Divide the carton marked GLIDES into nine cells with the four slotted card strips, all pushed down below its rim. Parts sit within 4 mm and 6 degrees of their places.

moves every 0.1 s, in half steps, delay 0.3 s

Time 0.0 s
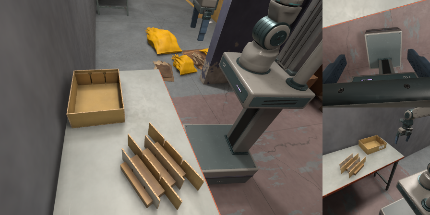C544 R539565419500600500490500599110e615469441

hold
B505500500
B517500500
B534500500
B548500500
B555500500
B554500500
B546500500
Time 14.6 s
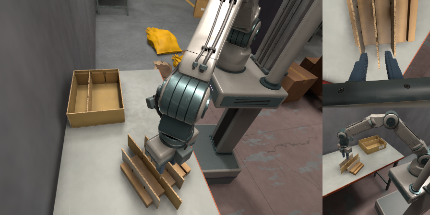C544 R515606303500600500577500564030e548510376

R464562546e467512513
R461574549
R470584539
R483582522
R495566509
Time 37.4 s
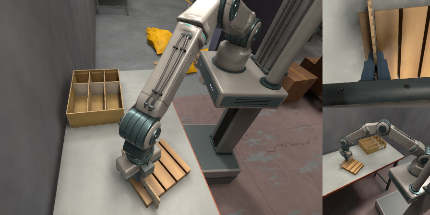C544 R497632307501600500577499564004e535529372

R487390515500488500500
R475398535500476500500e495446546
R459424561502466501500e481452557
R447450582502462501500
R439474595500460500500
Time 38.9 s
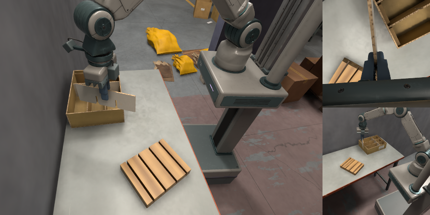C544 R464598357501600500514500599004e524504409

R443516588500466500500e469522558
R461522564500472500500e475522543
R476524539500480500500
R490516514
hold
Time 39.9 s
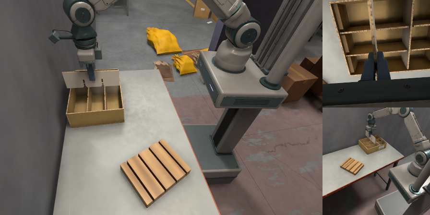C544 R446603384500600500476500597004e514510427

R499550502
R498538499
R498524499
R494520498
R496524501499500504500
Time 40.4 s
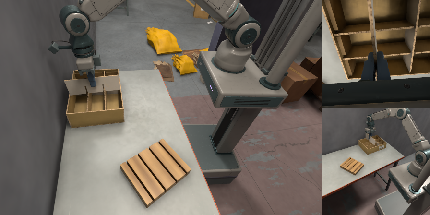C544 R446611384508600501476501597004e510516425

R502528501497498510500
R506538502497500512500
R504548501498500508500
R502554501499500504500
R502558501
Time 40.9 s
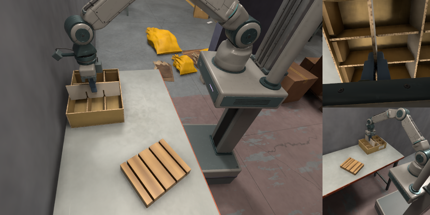C544 R445618384503600500475501597004e509518425

R502552501
R502542501
R502530501
R500522500501500498527
R500514500
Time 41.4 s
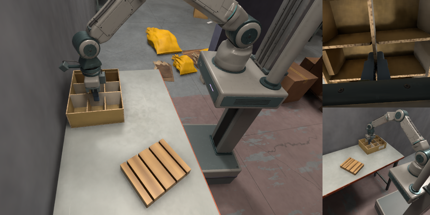C544 R446629384500600499475501597004e507522424

hold
hold
hold
R500500500
hold
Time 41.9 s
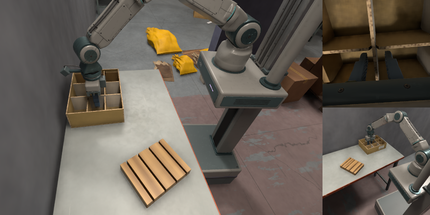C544 R446633384501600500475501597031e506525423

hold
R500476500
R500448500500500500540
R502414501
R508398502500500500540
R525390507500500500540e539428522
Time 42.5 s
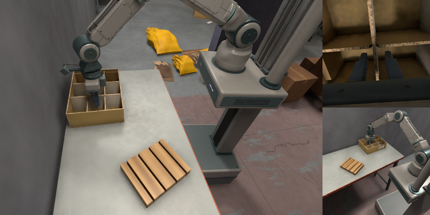C544 R446630384501600500475501597031e507524424

R544396513500500500534e549422527
R560406517
R566422515
R557442512
R539462509
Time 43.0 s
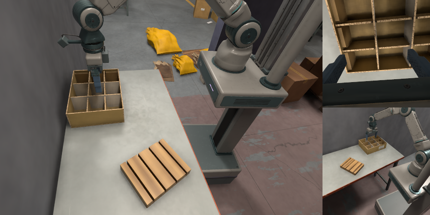C544 R452604386500600499475501597110e516507428

R519482507
hold
hold
hold
hold
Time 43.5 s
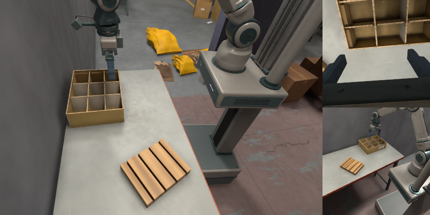C544 R463593389500600499475501597110e528494432

hold
hold
hold
hold
hold
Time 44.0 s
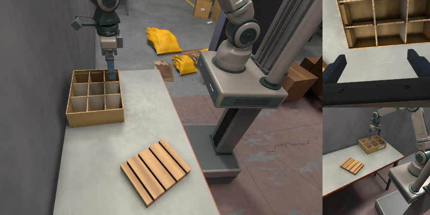C544 R463593388501600499475501597110e528494432

hold
hold
hold
hold
hold
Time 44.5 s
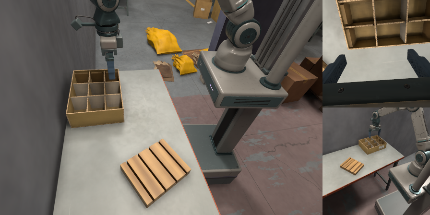C544 R463593388501600499475501597110e528494432

done
